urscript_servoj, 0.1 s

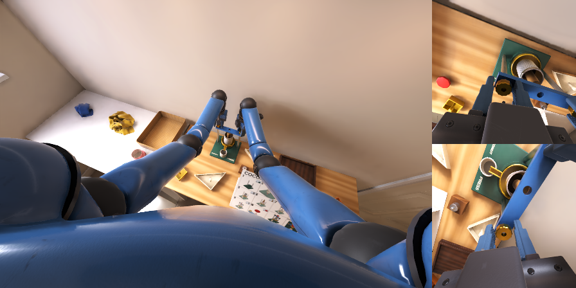R joints -15 36 61 0 -97 -100, 624 -64 226, -1 0 -100, 90 43 0, 36. L joints -13 43 50 0 -92 10, 657 82 227, 0 0 -100, -6 -100 0, 36. Torso joints 833. Base. Camera 96 10 962, 49 8 -87, 15 -99 0
servoj([-0.2699, 0.6367, 1.0590, 0.0047, -1.6998, -1.7437]) # right
rq_move(158) # right
servoj([-0.2279, 0.7443, 0.8668, 0.0023, -1.6105, 0.1708]) # left
rq_move(158) # left
set_torso([0.833])
set_base([0.000, 0.000, 0.0000])

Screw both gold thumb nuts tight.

servoj([-0.2687, 0.6389, 1.0538, 0.0034, -1.6982, -1.9981]) # right
rq_move(204) # right
servoj([-0.2282, 0.7415, 0.8705, 0.0023, -1.6112, 0.4068]) # left
rq_move(204) # left
set_base([0.000, 0.000, -0.0002])
